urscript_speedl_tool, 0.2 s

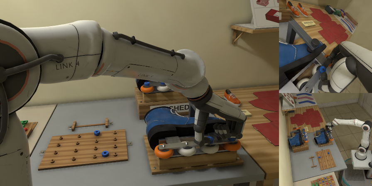R 209 424 606, 0 100 0, 92 0 40, 15, tips 24 40 155, 25 91 156, 9 62 105, -14 57 94, -30 55 85. Base. Camera 516, -2 38 93, 100 5 0

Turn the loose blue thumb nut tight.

speedl(in_tool([0.077, -0.026, -0.001, 0.00, 0.00, 0.00]), a=5)
rq_move(231)
set_thumb([0.000, 0.000, 0.000])
set_index([0.000, 0.000, 0.000])
set_middle([0.000, 0.000, 0.000])
set_ring([0.000, 0.000, 0.000])
set_little([0.000, 0.000, 0.000])
set_base([0.000, 0.000, 0.00])
